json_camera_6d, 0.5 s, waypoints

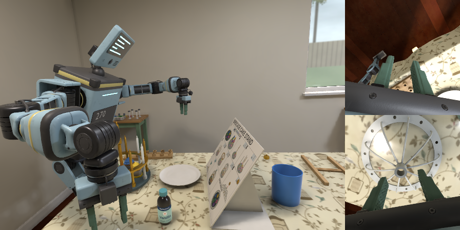R -147 252 429, 5 98 19, 85 -15 51, 56. L 80 -15 1298, 4 98 21, 55 15 -82, 32. Base. Camera 470, -6 -98 -19
{"right": {"position": [-0.147, 0.252, 0.429], "rotation": [-0.524, -0.136, 0.841, 0.850, -0.147, 0.506], "gripper": 0.056}, "left": {"position": [0.080, -0.015, 1.298], "rotation": [0.835, -0.147, 0.531, 0.549, 0.151, -0.822], "gripper": 0.032}, "base": [0.000, 0.000, 0.000]}

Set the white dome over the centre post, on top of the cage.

{"right": {"position": [-0.147, 0.298, 0.431], "rotation": [-0.524, -0.138, 0.840, 0.849, -0.156, 0.504], "gripper": 0.056}, "left": {"position": [0.080, -0.015, 1.298], "rotation": [0.835, -0.147, 0.531, 0.549, 0.151, -0.822], "gripper": 0.032}, "base": [0.000, 0.000, 0.000]}
